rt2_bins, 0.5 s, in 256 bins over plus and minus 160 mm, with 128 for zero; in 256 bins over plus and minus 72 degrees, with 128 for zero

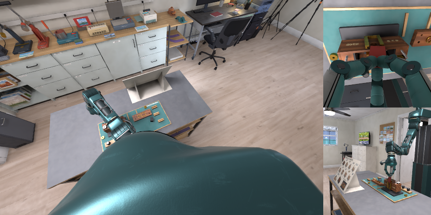R 535 218 169, -9 -18 -98, -43 -88 20, 1, tips 0 -8 151, 7 4 152, -10 6 153. Base. Camera 93 -23 858, 46 -18 -87, -35 -94 0

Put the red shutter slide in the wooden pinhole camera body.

0 125 132 124 131 130 127 255 128 128 128 128 128 128 128 128 128 128 128 128
